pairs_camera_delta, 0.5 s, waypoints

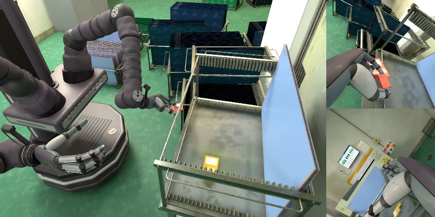R -198 75 582, 84 -46 29, 53 53 -67, 114, tips 15 -24 137, 21 109 141, 4 109 141, -13 110 136, -28 111 118. L 58 3 1015, 88 46 10, -14 46 -88, 25, tips 14 -10 140, 15 -64 141, 7 -37 66, -9 -36 58, -23 -35 53. Camera 1234, -6 -74 -67

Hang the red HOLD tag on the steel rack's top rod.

R: position x=+0 y=+0 z=+0 rotation rx=-0.1 ry=+0.0 rz=+0.0 | L: position x=-19 y=-62 z=-23 rotation rx=-28.0 ry=-6.7 rz=-25.3 grip=-15 thumb thumb_x=+0 thumb_y=-10 thumb_z=-1 index index_x=+1 index_y=+9 index_z=-3 middle middle_x=+0 middle_y=+0 middle_z=+0 ring ring_x=+0 ring_y=+0 ring_z=+1 little little_x=+0 little_y=+0 little_z=+1
